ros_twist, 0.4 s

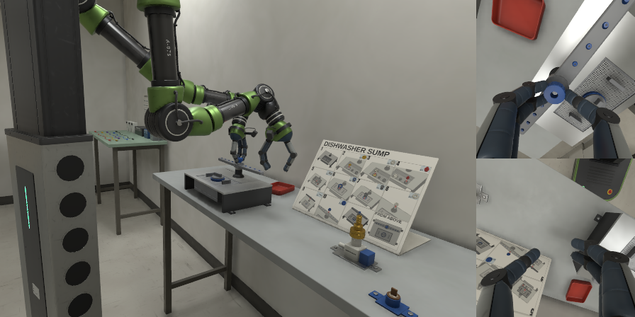R 445 -359 194, 0 0 -100, -24 97 0, 48, tips 0 -33 145, 12 32 147, -12 32 147. L 587 -84 160, 13 2 -99, -97 -22 -13, 21, tips 0 20 145, 12 -20 146, -12 -17 146. Base. Camera -424 -869 413, 77 60 -19, 62 -78 4

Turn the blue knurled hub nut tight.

right_twist: {linear: {x: 0.001, y: 0.000, z: 0.000}, angular: {x: 0.00, y: 0.00, z: 0.00}}
right_gripper: {position: 0.049}
right_thumb: {thumb_x: 0.000, thumb_y: 0.000, thumb_z: 0.000}
right_index: {index_x: 0.000, index_y: 0.000, index_z: 0.000}
right_middle: {middle_x: 0.000, middle_y: 0.000, middle_z: 0.000}
left_twist: {linear: {x: 0.002, y: 0.003, z: -0.001}, angular: {x: -0.01, y: 0.00, z: -2.03}}
left_gripper: {position: 0.007}
left_thumb: {thumb_x: 0.000, thumb_y: 0.000, thumb_z: 0.000}
left_index: {index_x: 0.000, index_y: 0.000, index_z: 0.000}
left_middle: {middle_x: 0.000, middle_y: 0.000, middle_z: 0.000}
cmd_vel: {linear: {x: 0.000, y: 0.000}, angular: {z: 0.000}}
